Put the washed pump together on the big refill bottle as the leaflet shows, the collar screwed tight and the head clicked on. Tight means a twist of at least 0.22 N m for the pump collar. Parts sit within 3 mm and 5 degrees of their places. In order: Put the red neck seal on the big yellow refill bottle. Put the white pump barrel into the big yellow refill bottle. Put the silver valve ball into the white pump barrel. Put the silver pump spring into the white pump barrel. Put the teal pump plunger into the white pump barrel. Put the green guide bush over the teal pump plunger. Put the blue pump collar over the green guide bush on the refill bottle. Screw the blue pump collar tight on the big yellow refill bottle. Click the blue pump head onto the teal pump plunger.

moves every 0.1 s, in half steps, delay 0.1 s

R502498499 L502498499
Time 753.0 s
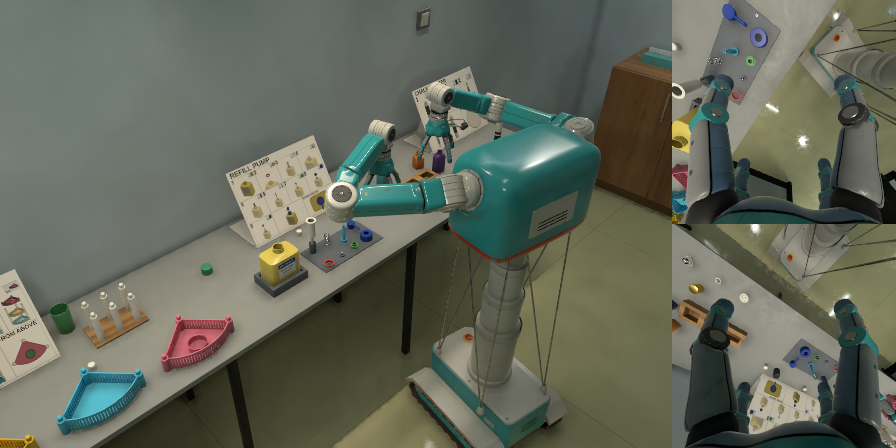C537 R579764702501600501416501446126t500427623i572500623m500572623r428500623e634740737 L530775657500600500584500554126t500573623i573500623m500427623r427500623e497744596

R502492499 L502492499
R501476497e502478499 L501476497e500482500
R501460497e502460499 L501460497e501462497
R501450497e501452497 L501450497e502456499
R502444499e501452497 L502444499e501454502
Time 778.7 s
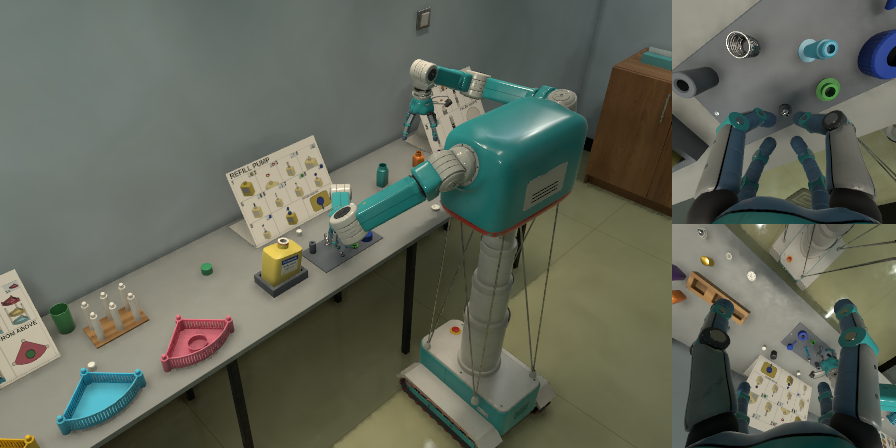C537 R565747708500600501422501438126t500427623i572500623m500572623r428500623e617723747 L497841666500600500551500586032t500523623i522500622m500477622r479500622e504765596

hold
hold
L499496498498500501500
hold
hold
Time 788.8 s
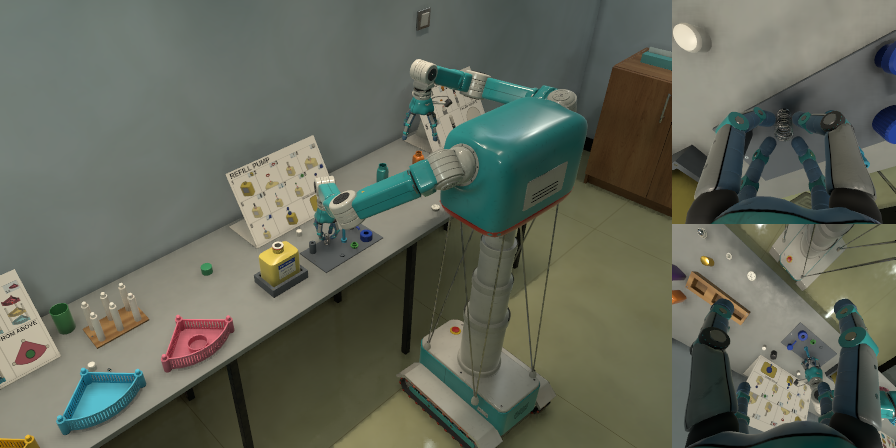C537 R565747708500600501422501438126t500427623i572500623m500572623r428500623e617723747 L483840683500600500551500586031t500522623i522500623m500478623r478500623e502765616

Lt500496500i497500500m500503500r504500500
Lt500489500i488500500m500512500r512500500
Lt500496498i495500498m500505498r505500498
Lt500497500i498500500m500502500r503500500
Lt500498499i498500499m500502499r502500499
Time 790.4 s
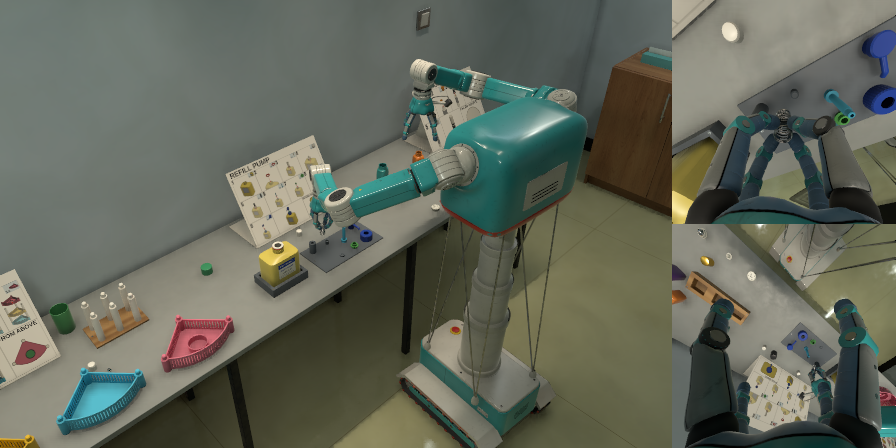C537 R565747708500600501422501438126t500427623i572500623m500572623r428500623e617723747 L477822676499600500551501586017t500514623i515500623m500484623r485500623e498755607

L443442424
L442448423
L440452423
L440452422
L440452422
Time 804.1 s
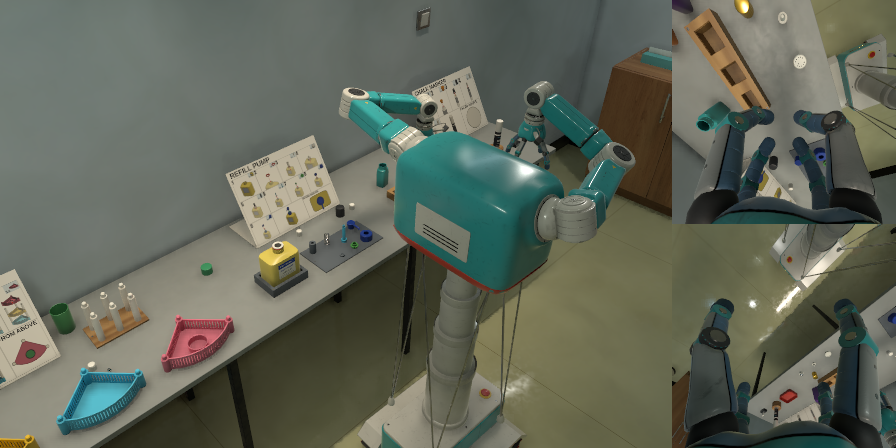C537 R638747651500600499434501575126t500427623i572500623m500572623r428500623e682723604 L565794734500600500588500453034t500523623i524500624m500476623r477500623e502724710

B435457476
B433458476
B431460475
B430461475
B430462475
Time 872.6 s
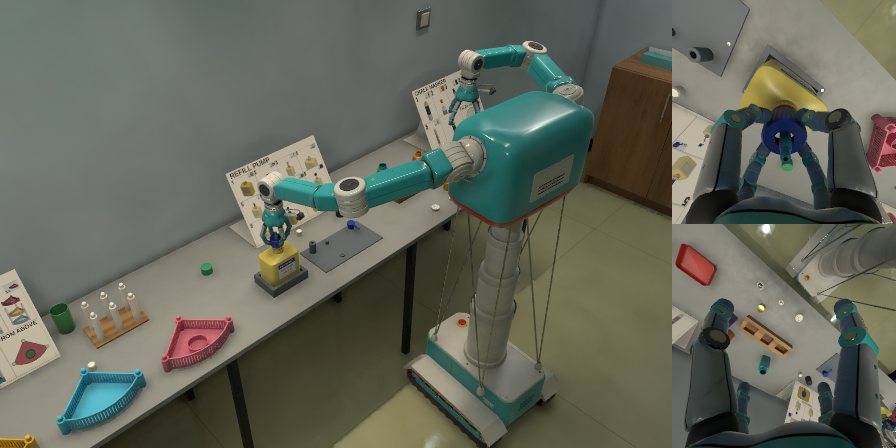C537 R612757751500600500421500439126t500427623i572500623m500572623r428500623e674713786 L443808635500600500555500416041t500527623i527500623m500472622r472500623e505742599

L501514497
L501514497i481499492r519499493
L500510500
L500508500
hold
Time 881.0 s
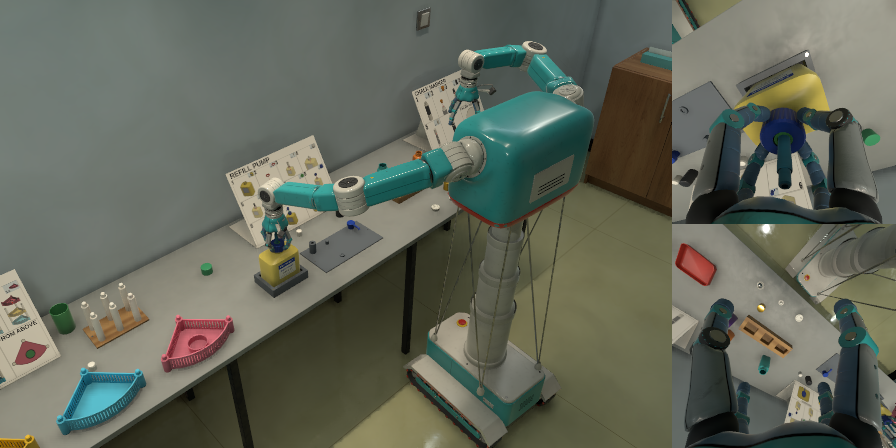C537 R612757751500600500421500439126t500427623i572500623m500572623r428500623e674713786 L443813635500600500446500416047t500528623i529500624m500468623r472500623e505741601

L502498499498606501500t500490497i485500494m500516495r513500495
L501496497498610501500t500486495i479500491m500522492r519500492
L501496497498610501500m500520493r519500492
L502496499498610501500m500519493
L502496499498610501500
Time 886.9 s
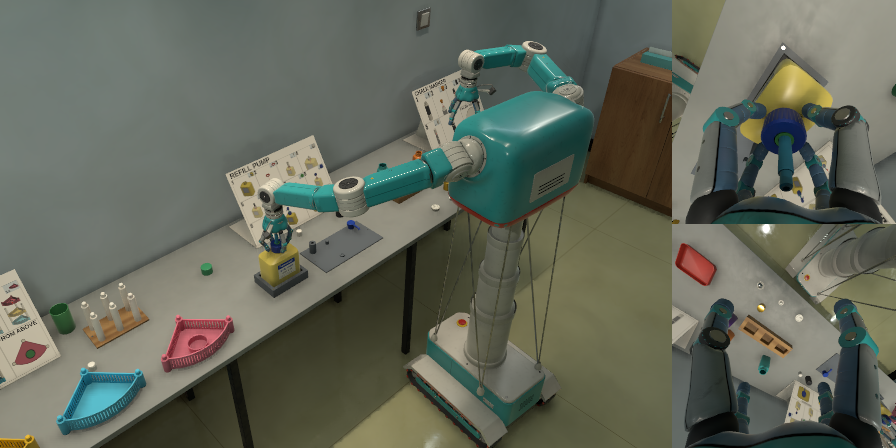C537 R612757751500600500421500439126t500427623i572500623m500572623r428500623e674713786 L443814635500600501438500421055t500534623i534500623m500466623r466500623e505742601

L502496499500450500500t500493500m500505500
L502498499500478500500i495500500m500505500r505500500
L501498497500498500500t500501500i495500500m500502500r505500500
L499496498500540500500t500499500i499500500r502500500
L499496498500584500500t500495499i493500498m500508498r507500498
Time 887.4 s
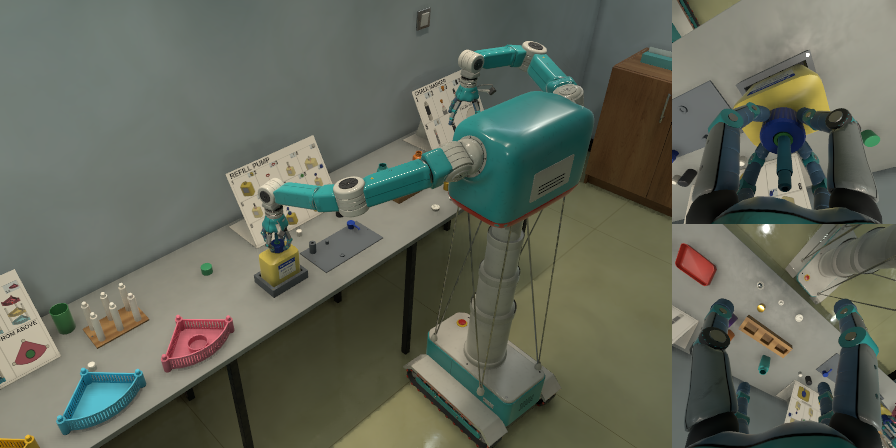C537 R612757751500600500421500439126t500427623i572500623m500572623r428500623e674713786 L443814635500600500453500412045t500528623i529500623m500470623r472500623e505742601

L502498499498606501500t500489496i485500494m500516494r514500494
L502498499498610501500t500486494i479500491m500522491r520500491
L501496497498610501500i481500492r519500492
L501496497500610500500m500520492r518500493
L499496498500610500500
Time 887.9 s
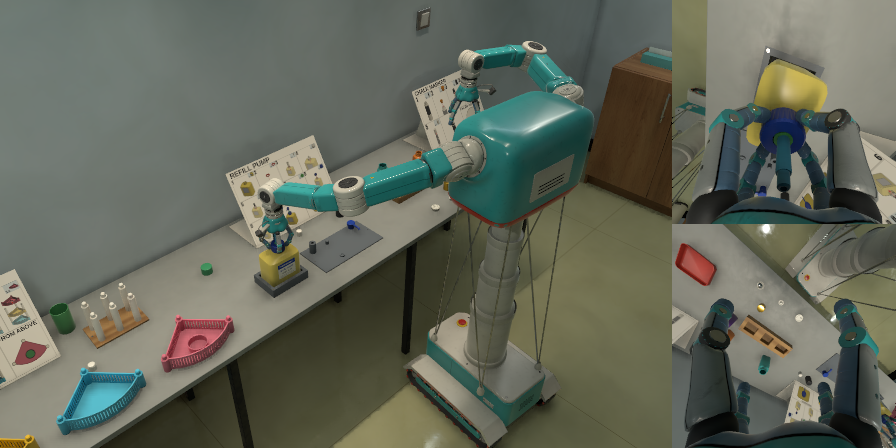C537 R612757751500600500421500439126t500427623i572500623m500572623r428500623e674713786 L443814635500600500400500503041t500526622i528500622m500471623r473500622e505742601

L499496498499608503500
L501496497499608503500
L501496497498610501500
L501498497498612501500
L501498497498610501500
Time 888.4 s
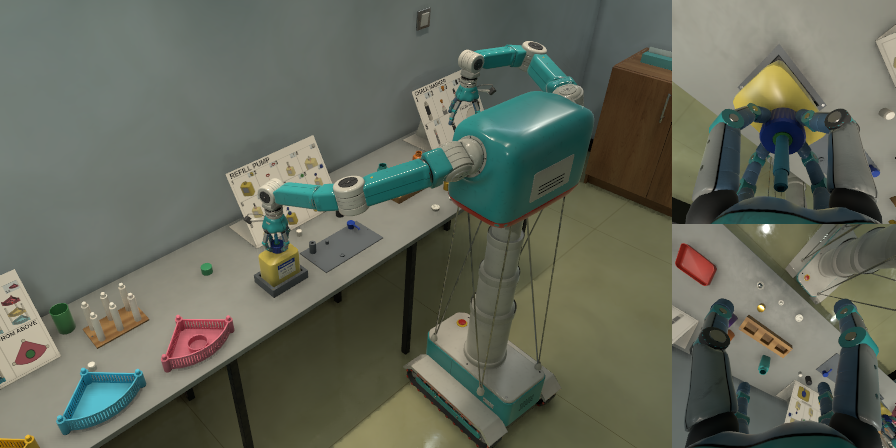C537 R612757752500600500421500439126t500427623i572500623m500572623r428500623e674713786 L443814635500600501453500588041t500526622i528500622m500472623r473500622e505741601

L501496497498610501500
L499498498498610501500
L499498498499610503500
L499498498499610503500
L499498498498610501500
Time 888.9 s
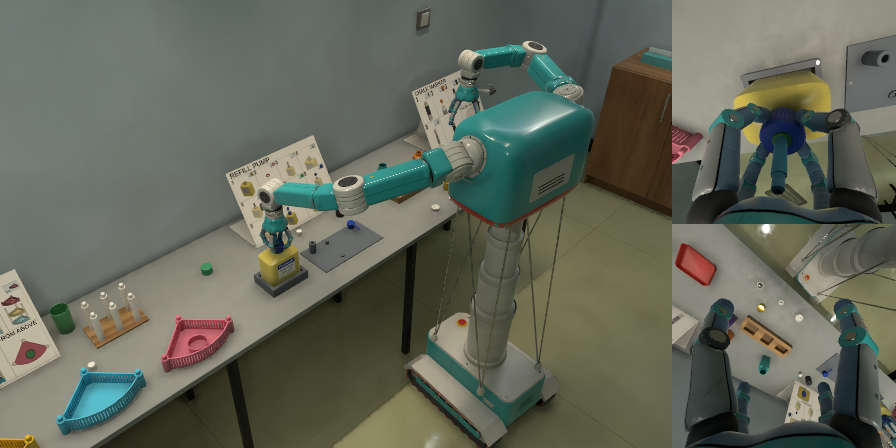C537 R612757752500600500421500439126t500427623i572500623m500572623r428500623e674713786 L443814635500600501553500585041t500526622i528500622m500472623r473500622e505741601

L499498498498610501500
L500498500498612501500
L499498498499612503500
L499498498499610503500
L499496498498608501500
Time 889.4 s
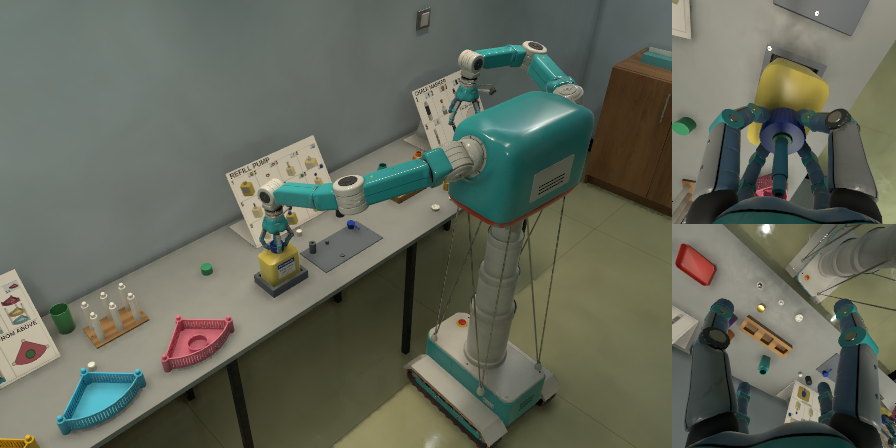C537 R612757751500600500421500439126t500427623i572500623m500572623r428500623e674713786 L443814635500600501600500507041t500526622i528500622m500472623r473500622e505741601

L500496500498572501500
L500498500501528502500
hold
L500496500
hold
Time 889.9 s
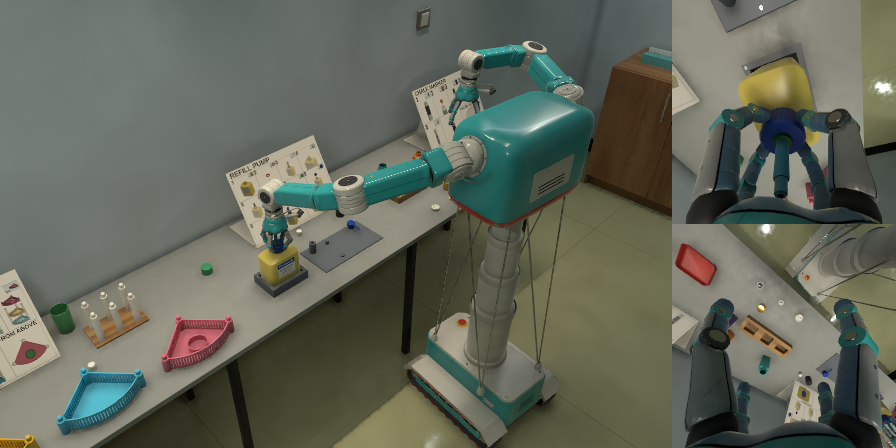C537 R612757751500600500421500439126t500427623i572500623m500572623r428500623e674713786 L443814635500600501593500464041t500526622i528500622m500472623r473500622e505740601

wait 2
Lt500492497i488500496m500513496r511500496
Lt500499500i498500500m500502500r502500500
L500496500500500500500t500501500i501500500m500499500r499500500
Lt500502500i502500500m500498500r498500500
L501498497t500503500i503500500m500497500r497500500
Lt500505500i504500500m500496500r495500500
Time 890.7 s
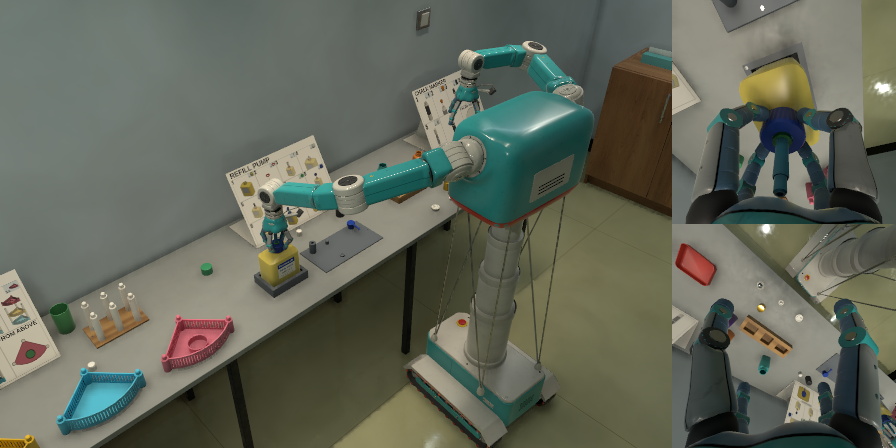C537 R612757751500600500421500439126t500427623i572500623m500572623r428500623e674713786 L443814635500600500593500464047t500529623i531500623m500469623r471500623e504741601

Lt500506500i504500500r495500500
hold
Lt500502500
hold
L500496500500482500500
L500496500500440500500
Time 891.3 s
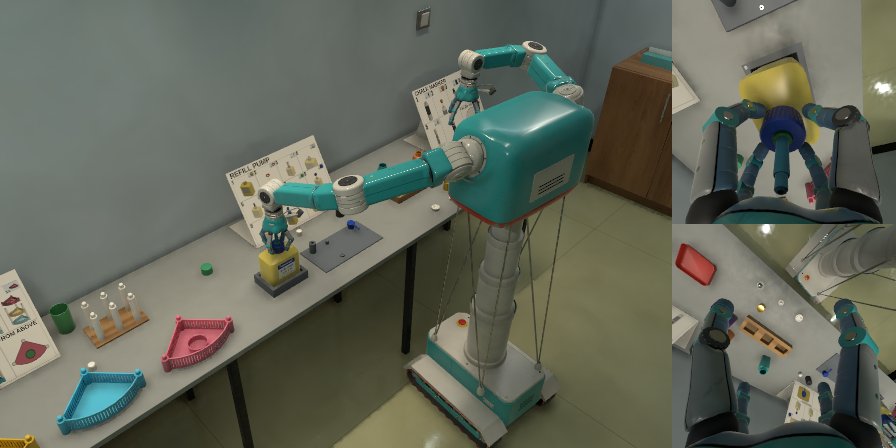C537 R612757751500600500421500439126t500427623i572500623m500572623r428500623e674713786 L443814635500600500594500466056t500535623i535500623m500466623r466500623e504741601

L502496499502406499500
L502496499502394499500
L501496497502392499500
L502498499502392499500e502508499
L502498499502392499500
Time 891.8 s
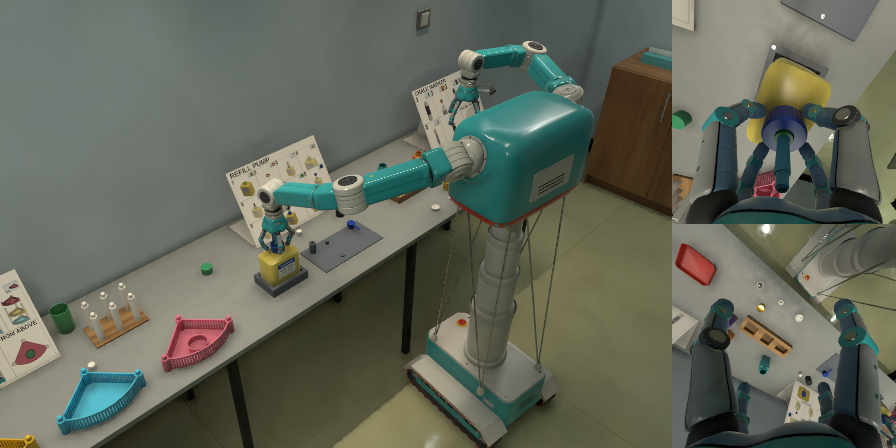C537 R612757751500600500421500439126t500427623i572500623m500572623r428500623e674713786 L443814635500600501579500561056t500535623i535500623m500466623r466500623e505741601

L501496497500392500500
L499494498500392500500
L500496500502392499500
L502498499502390499500
L502496499502390499500
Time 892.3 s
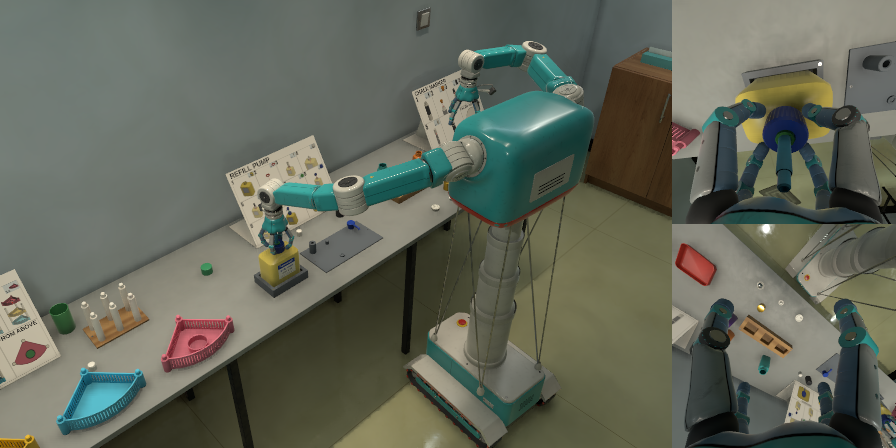C537 R612757751500600500421500439126t500427623i572500623m500572623r428500623e674713786 L443814635500600500498500600056t500535623i535500623m500466623r466500623e505741601

L502496499503392501500
L502496499500392500500
L501496497500392500500
L500496500502392499500
L500496500502394499500
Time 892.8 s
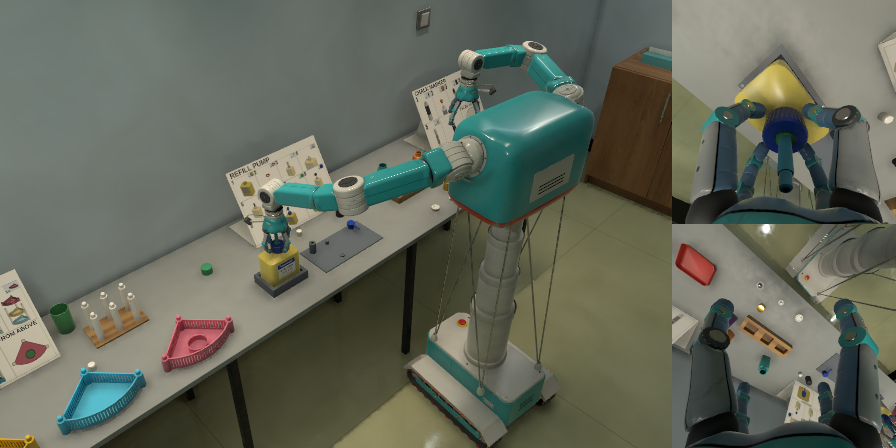C537 R612757751500600500421500439126t500427623i572500623m500572623r428500623e674713786 L443814635500600500408500539056t500535623i535500623m500466623r466500623e505741601

L502496499502394499500
L502496499502392499500t500499500i498500500m500503499r502500500
L500496500502390499500t500495500i492500499m500509498r507500499e504506498
L500496500502392499500t500499500i498500500m500502500r501500500
L501498497500392500500i502500500m500497500r498500500
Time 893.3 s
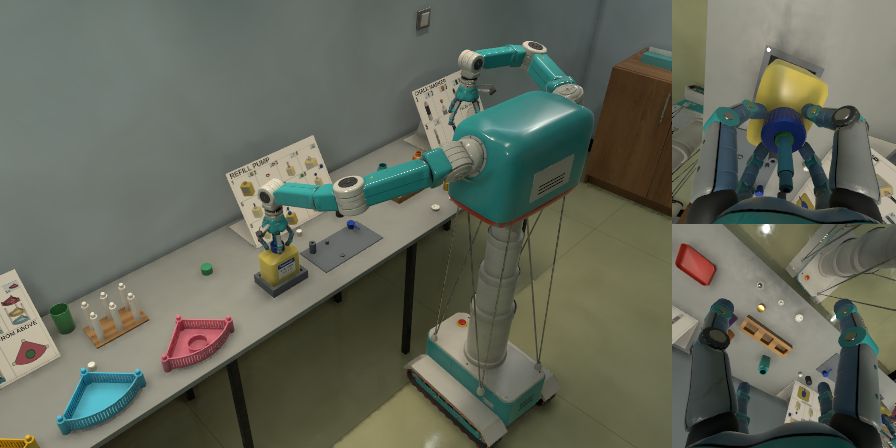C537 R612757751500600500421500439126t500427623i572500623m500572623r428500623e674713786 L443814635500600501419501441048t500532623i530500623m500470622r470500622e505742601

L501496497500392500500m500495501
L502496499502392499500r498500501
L502496499502392499500m500499500
L502498499502392499500
L500498500502404499500t500496500i496500500m500505500r505500500
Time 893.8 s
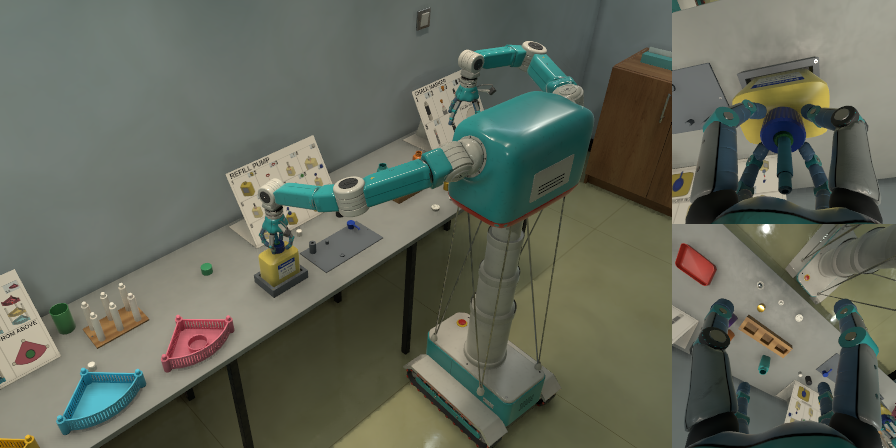C537 R612757751500600500421500439126t500427623i572500623m500572623r428500623e674713786 L443814635500600500498500400054t500533623i534500623m500466623r466500623e505742601

L500496500502434499500
L502496499500464500500t500496500i496500500m500505500r506500499
L501496497500488500500t500496500i496500500m500505500r505500500
L501496497500518500500t500496500i496500500m500505500r505500500
L502496499500562500500t500500501i499500500m500502500r501500500
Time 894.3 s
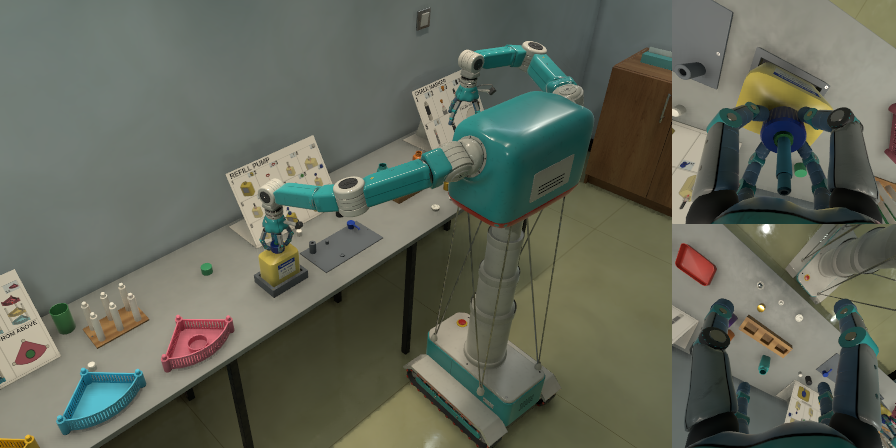C537 R612757751500600500421500439126t500427623i572500623m500572623r428500623e674713786 L443814635500600500535500406044t500528623i530500623m500471624r472500623e505742601

L500498500498598501500t500495498i491500497m500509497r509500497
L499498498498608501500t500489496i484500494m500517493r516500493
L501498497498610501500t500486494i480500492m500520491r520500491
L501496497498610501500r519500492
L501496497498610501500
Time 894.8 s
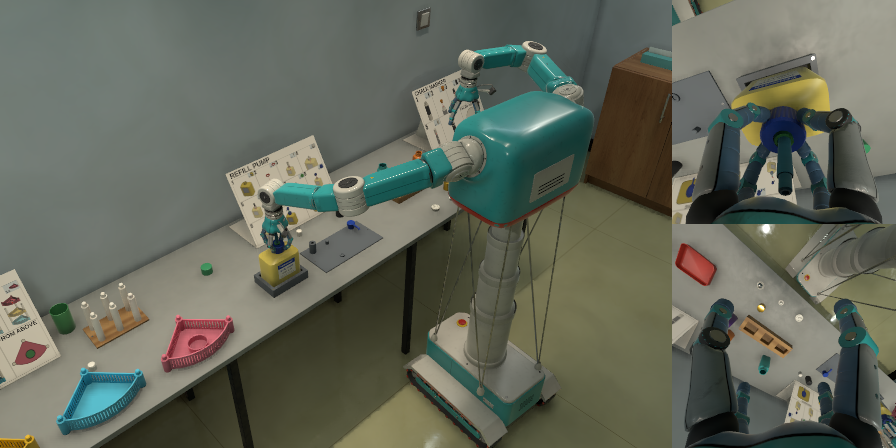C537 R612757752500600500421500439126t500427623i572500623m500572623r428500623e674713786 L443814635500600500450500414041t500527623i528500622m500473623r474500622e505742601

L499496498498612501500t500488495
L499496498498612501500
L502496499500610500500
L501496497500610500500
L499496498499610503500
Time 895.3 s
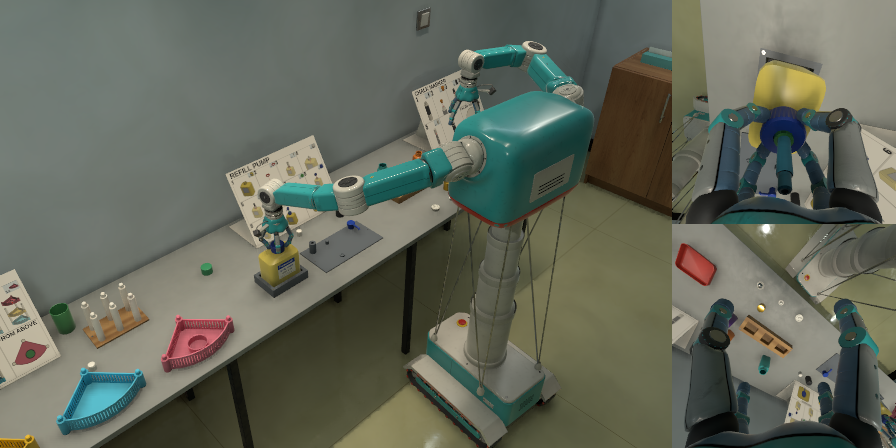C537 R612757751500600500421500439126t500427623i572500623m500572623r428500623e674713786 L443814635500600501400500501041t500527622i528500622m500473622r474500622e505741601

L499496498499610503500
L501498497498610501500
L502498499498610501500
L500498500498610501500
L499496498499610503500
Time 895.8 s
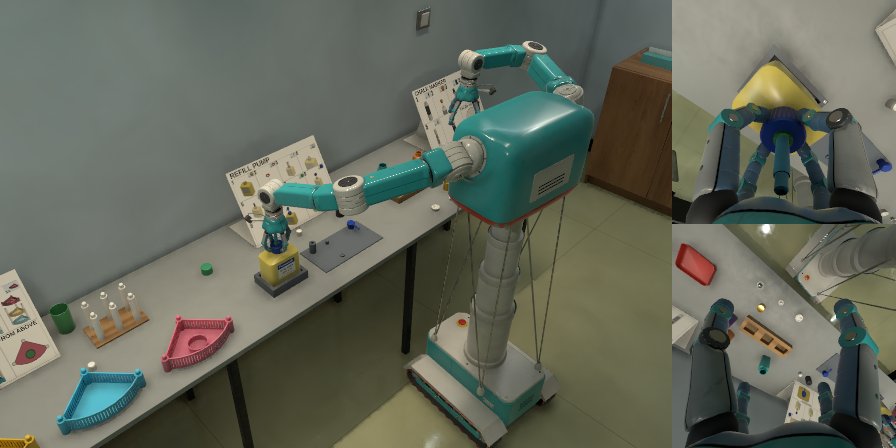C537 R612757751500600500421500439126t500427623i572500623m500572623r428500623e674713786 L443814635500600500461500592041t500527622i528500622m500473622r474500622e504741601

L499496498499610503500
L499496498498612501500
L500498500498610501500
L500498500499604503500
L499496498499590503500
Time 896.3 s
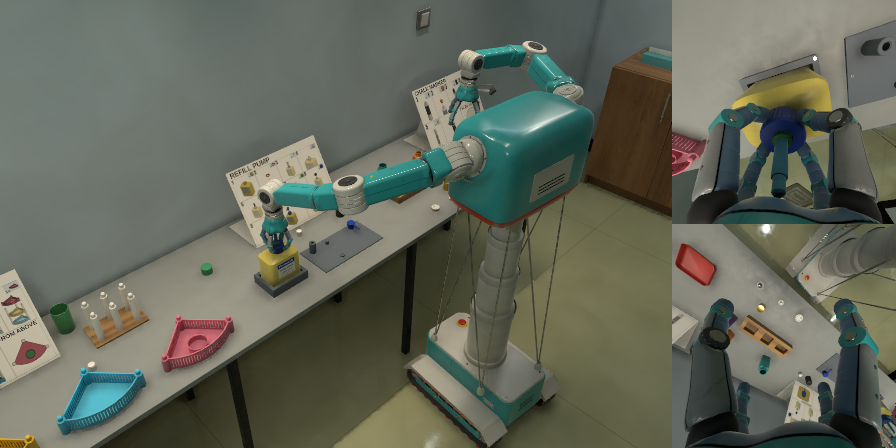C537 R612757751500600500421500439126t500427623i572500623m500572623r428500623e674713786 L443815635500600500552500586041t500527622i528500622m500473622r474500622e504741601

L499496498500572500500
L500496500500554500500
L500496500500536500500
hold
L502496499501504502500
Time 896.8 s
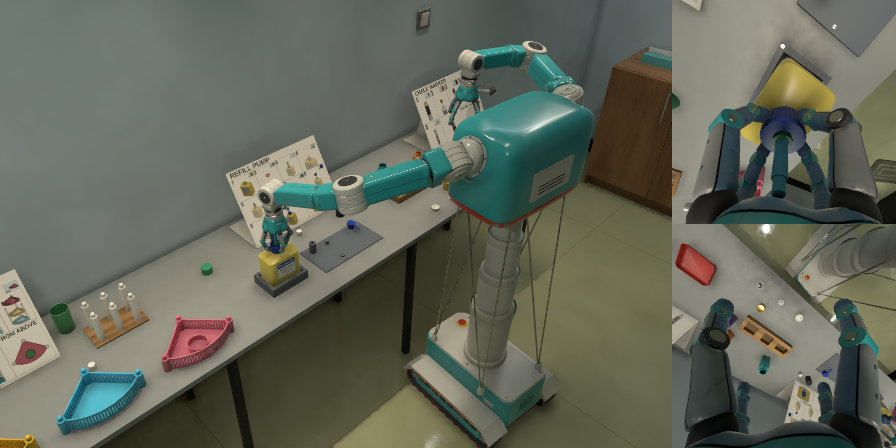C537 R612757751500600500421500439126t500427623i572500623m500572623r428500623e674713786 L443815635501600500588499548041t500527622i528500622m500473622r474500622e504741602

hold
hold
L500496500
L500496500500512500500
L500496500498536501500
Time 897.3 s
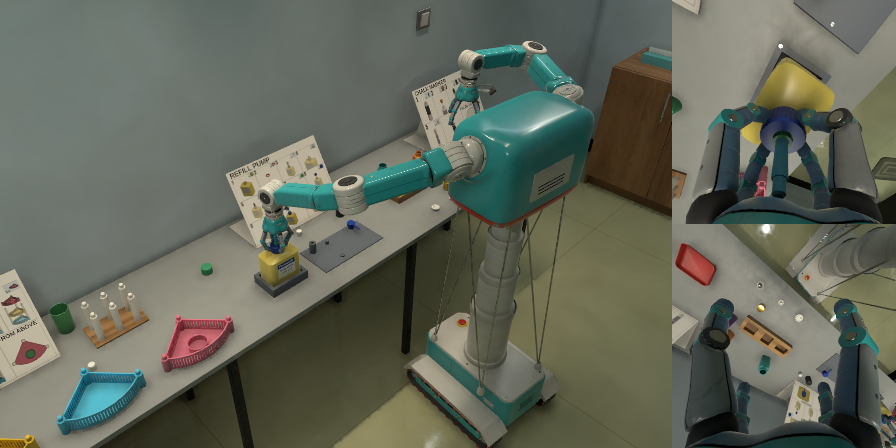C537 R612757751500600500421500439126t500427623i572500623m500572623r428500623e674713786 L443815635500600501589499545041t500527622i528500622m500473622r474500622e504741601

L500496500499544503500i481501493m501518493r518501493
L500496500501526502500
L500496500500510500500
L500496500500504500500
hold
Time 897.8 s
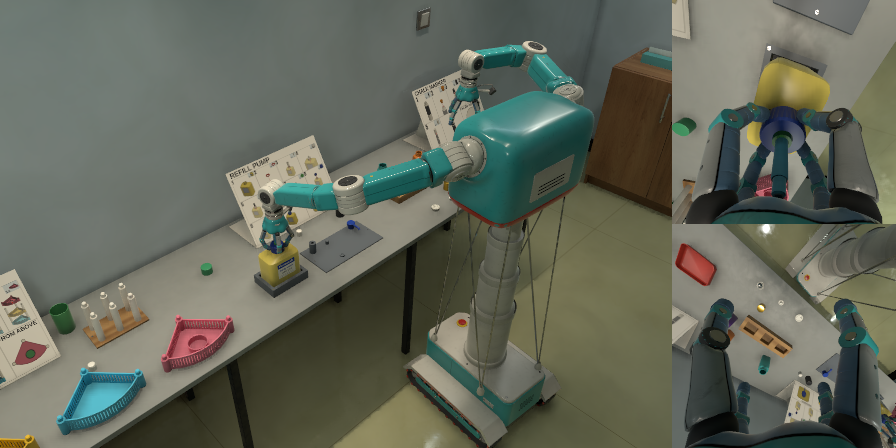C537 R612757751500600500421500439126t500427623i572500623m500572623r428500623e674713786 L443815635500600500596500526041t500527622i529500623m500473623r474500622e504741601

Lt500492497i488500496m501512496r511500496
Lt500499500i498500500m500502500r502500500
Lt500501500i501500500m500499500r499500500
Lt500502500i502500500m500498500r498500500
Lt500503500i503500500m500496500r497500500
Lt500505500i505500500m500494500r493500500
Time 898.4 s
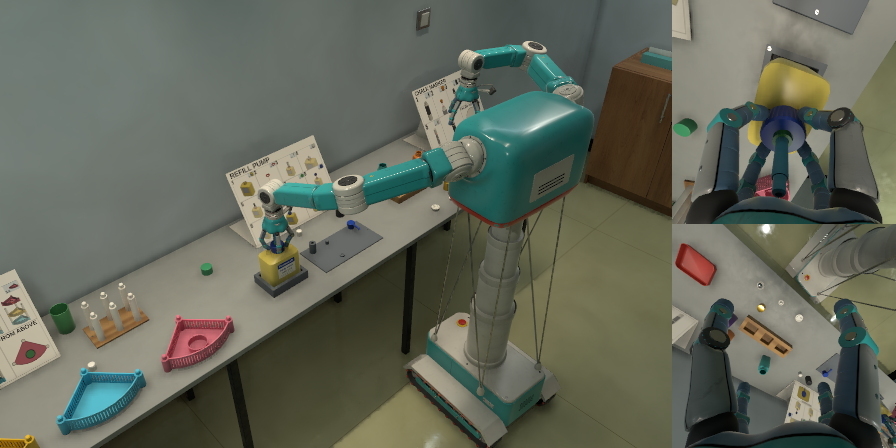C537 R612757751500600500421500439126t500427623i572500623m500572623r428500623e674713786 L443815635500600500597500526047t500531623i532500623m500470623r471500623e504741601

Lt500505500i504500500
Lt500503500
Lm500498500
Lr499500500
L501488497
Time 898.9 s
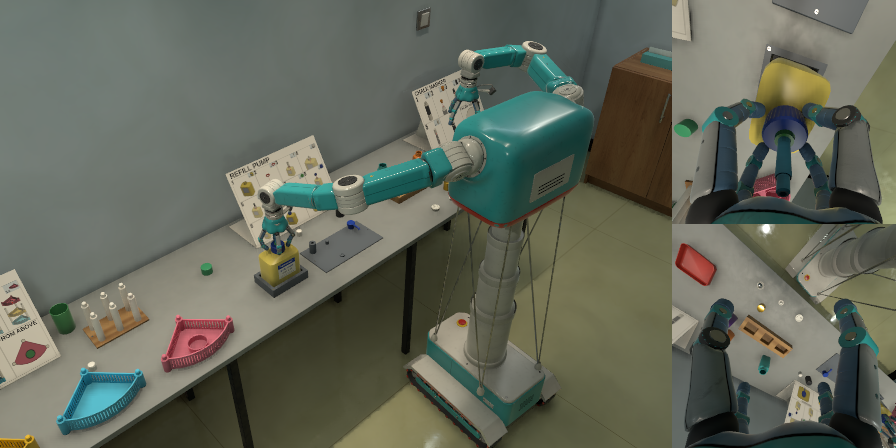C537 R612757751500600500421500439126t500427623i572500623m500572623r428500623e674713786 L443814635500600500597500525057t500535623i535500623m500465623r465500623e504741601

L502464499
L502438499e502476484
L502416499
L505412502500498500500
L510428509502490499500
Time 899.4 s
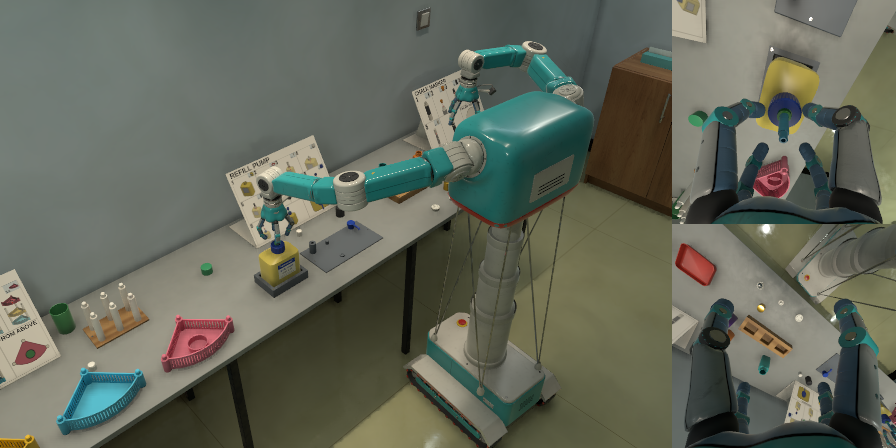C537 R612757751500600500421500439126t500427623i572500623m500572623r428500623e674713786 L443798635499600500597501526057t500535623i536500623m500465623r465500623e505733597

L523458523502480499500i499500500
L539490544500472500500
L553516562499468498500t500499500i497500500m500503500r502500500
L560528572499466498500t500495499i492500498m500508498r508500498
L562532573502466499500t500499500i498500500m500502500r502500500
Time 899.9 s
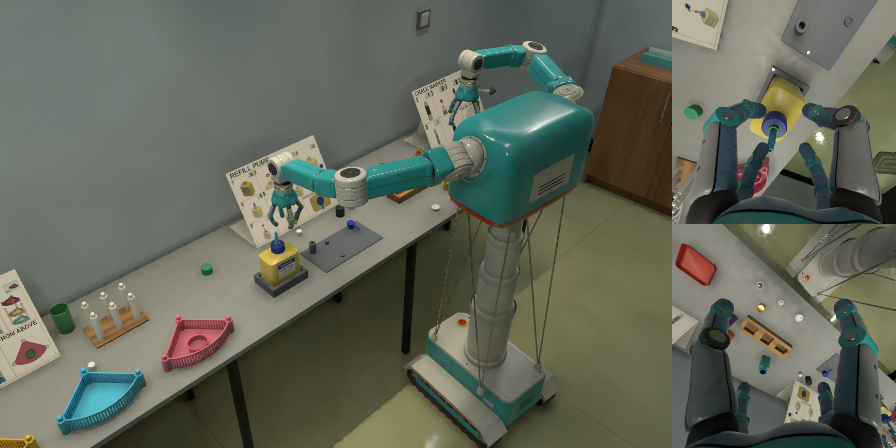C537 R612757751500600500421500439126t500427623i572500623m500572623r428500623e674713786 L455797649500600500586500550053t500534623i532500623m500467623r467500623e505732597

L562534573502466499500i502500500m500499500r499500500
L563536570500466500500t500501501i503500501r497500501
L562534573500466500500
L562534573502466499500
L562534573500466500500
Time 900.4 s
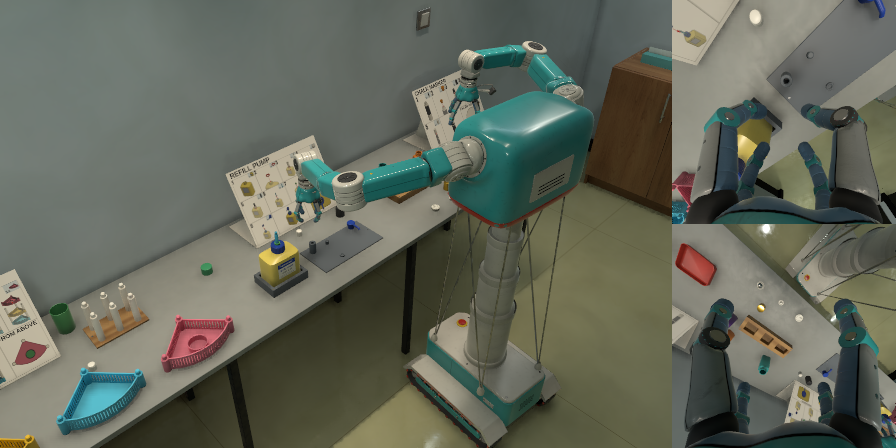C537 R612757751500600500421500439126t500427623i572500623m500572623r428500623e674713786 L474808671500600500563500577053t500533623i533500623m500467623r467500623e504740604

L562534573500466500500t500499500i499500500m500501500r501500500
L562534571500466500500
L562534573502466499500t500498500i498500500r502500500
L564536572502466499500t500499500i499500500r501500500
L562536571500466500500i499500500m500501500r501500500
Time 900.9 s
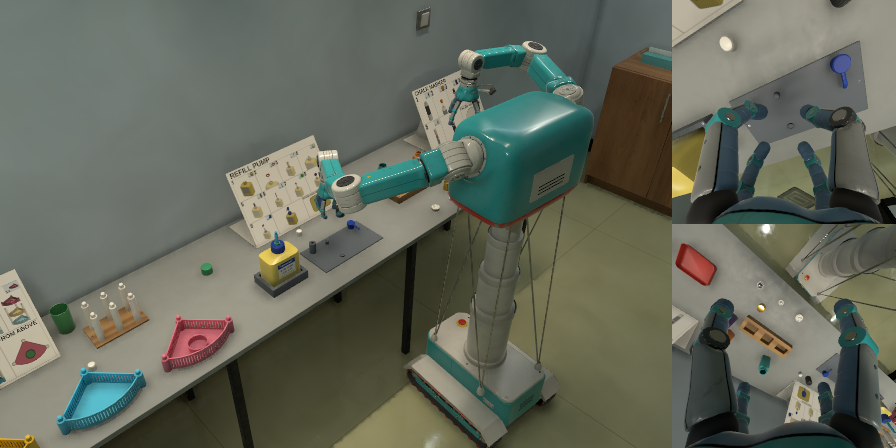C537 R612757751500600500421500439126t500427623i572500623m500572623r428500623e674713786 L490818690500600501538499592051t500532623i532500623m500468623r468500623e504752619

L561542569500466500500
L557548567501464502500t500498500i498500500m500501500r502500500
L549558557501462502500t500499500i499500500r501500500
L536562543500466500500
L521554523500478500500e527540527
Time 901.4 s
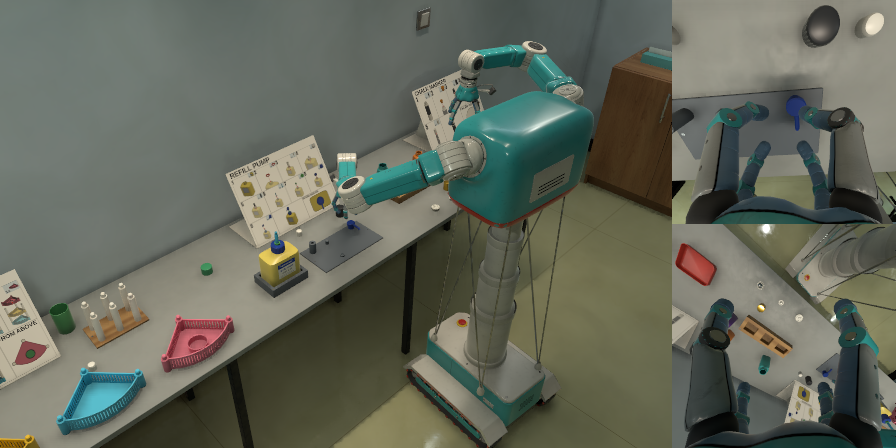C537 R612757752500600500421500439126t500427623i572500623m500572623r428500623e674713786 L505834707500600500504500600049t500531623i531500623m500469623r469500623e510764635

L508538508503488501500
L502518499
hold
L501496497500500500500
hold
L502500499t500499500i498500500r501500500
L502510499t500494498i492500498m500507498r507500498
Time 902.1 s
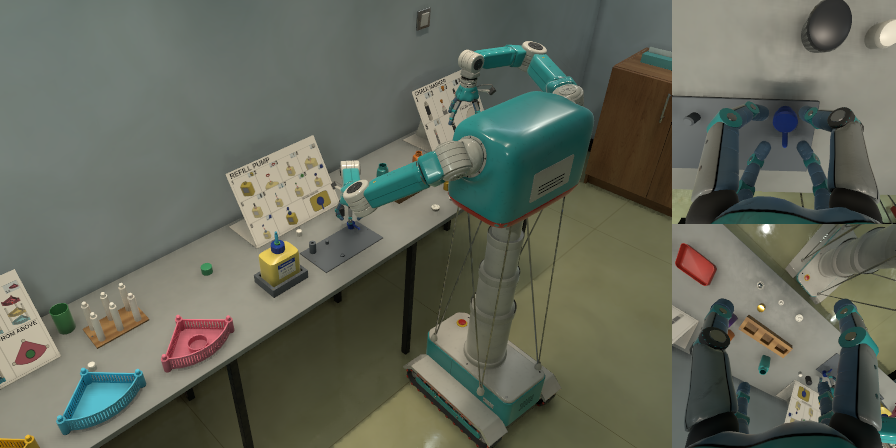C537 R612757751500600500421500439126t500427623i572500623m500572623r428500623e674713786 L505839707500600501500499600048t500530623i531500623m500469623r469500623e513768636

L502520499t500499500i499500500m500501500r501500500
L502526499t500495498i493500498m500507498r507500498
L502522499t500501501i502500501m500499501r499500501
L502510499t500498500i496500499m500503500r503500500
Lt500502501i503500501m500498501r497500501
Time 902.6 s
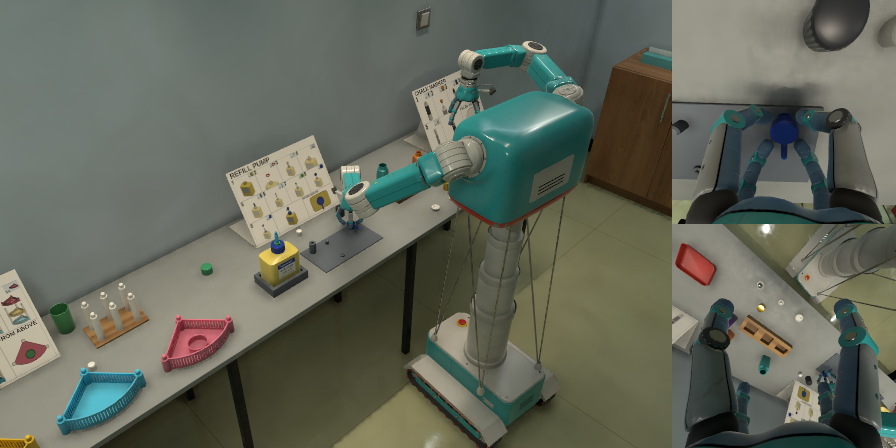C537 R612757751500600500421500439126t500427623i572500623m500572623r428500623e674713786 L506845707500600500500500600040t500527623i526500622m500473622r474500622e515770638

Lm500499501r498500501
Lt500495501i495500501m500504501r505500501
Lt500489500i489500500m500511500r511500500
Lt500489500m500511500r511500500
Lt500495498i492500497m500508497r508500497
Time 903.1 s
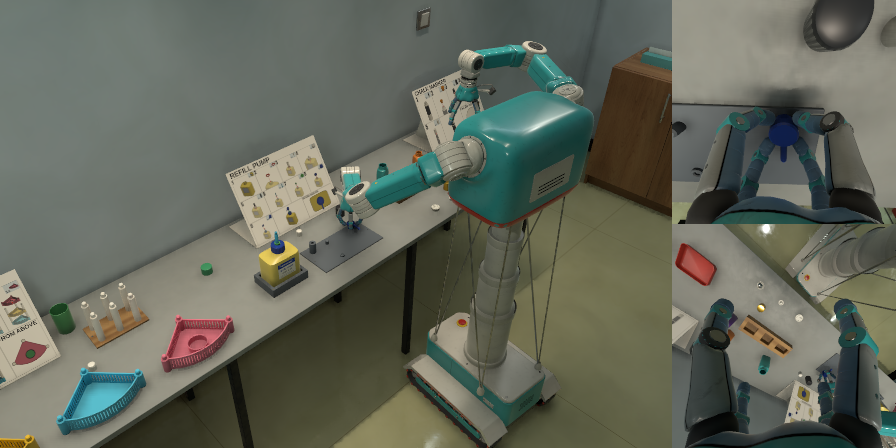C537 R612757751500600500421500439126t500427623i572500623m500572623r428500623e674713786 L506845707500600501500499600028t500520624i521500624m500478624r479500624e515770638

Lt500488493i482500490m500518490r518500490
Lt500481488i472500482m500528482r528500482
Lt500480487i471500481m500530481r530500480
Lt500481489
hold
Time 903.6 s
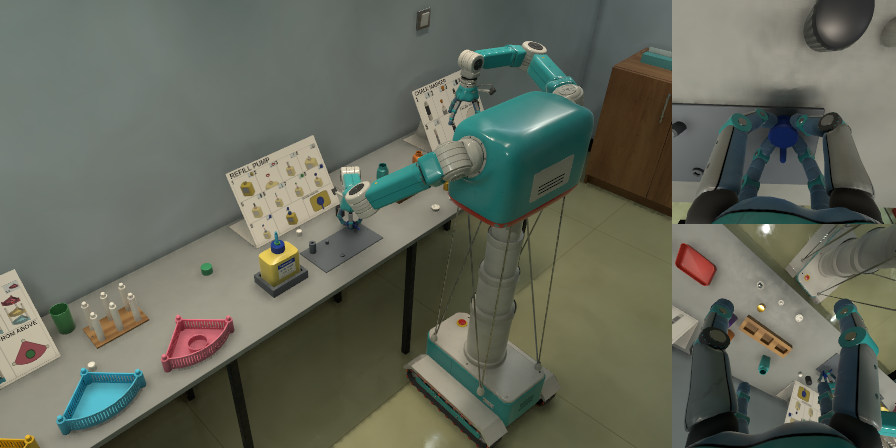C537 R612757751500600500421500439126t500427623i572500623m500572623r428500623e674713786 L506845707500600500500500600026t500518622i519500622m500479622r480500622e515770638

hold
L499470498
L497442493
L484420479
L471412463500502500500
L457418447
